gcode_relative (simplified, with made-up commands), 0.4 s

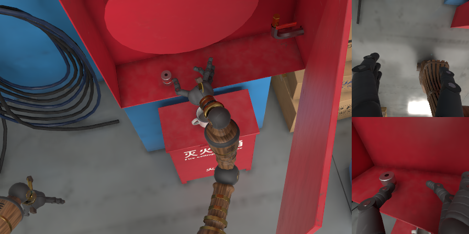R 711 -315 465, 91 32 -26, 33 -94 0, 68, tips 0 -44 145, 23 102 129, 0 42 147, -23 103 129. L 436 370 137, 0 0 -100, 0 -100 0, 126, tips 0 76 145, 23 -74 147, 0 -74 147, -23 -74 147. Camera -59 -301 1929, 39 3 -92, -18 -98 -11

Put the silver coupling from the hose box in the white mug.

T1 G91 G1 X-37.1 Y33.8 Z6.2 A0.0 B0.0 C0.0 S71.7
